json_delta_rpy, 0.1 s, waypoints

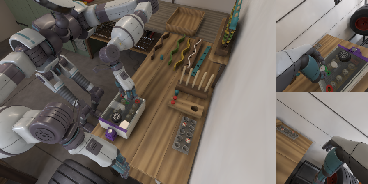R 750 -485 284, -1 0 -100, 100 0 -1, 119, tips 21 -14 152, 30 130 154, 6 130 155. L 615 -124 160, -1 1 -100, -97 26 1, 25, tips 22 -34 153, 33 -79 154, 9 -79 154. Base. Camera 930 -586 880, -29 56 -78, 90 44 -2

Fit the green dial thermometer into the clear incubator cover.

{"right": {"position": {"x": 0.2, "y": 0.6, "z": -0.3}, "rotation": {"roll": 0.2, "pitch": -0.4, "yaw": -0.1}, "thumb": {"thumb_x": -0.1, "thumb_y": 0.0, "thumb_z": 0.0}, "index": {"index_x": 0.0, "index_y": -0.1, "index_z": 0.0}, "middle": {"middle_x": 0.0, "middle_y": -0.1, "middle_z": 0.0}}, "left": {"position": {"x": -1.0, "y": -0.5, "z": -7.0}, "rotation": {"roll": -0.1, "pitch": 0.4, "yaw": -0.2}, "grip": 0.08, "thumb": {"thumb_x": 1.0, "thumb_y": -12.3, "thumb_z": -3.1}, "index": {"index_x": -0.9, "index_y": 5.8, "index_z": -1.7}, "middle": {"middle_x": -0.2, "middle_y": 5.8, "middle_z": -2.1}}, "base": {"forward": -0.1, "left": -0.4, "turn_left": 0.0}}
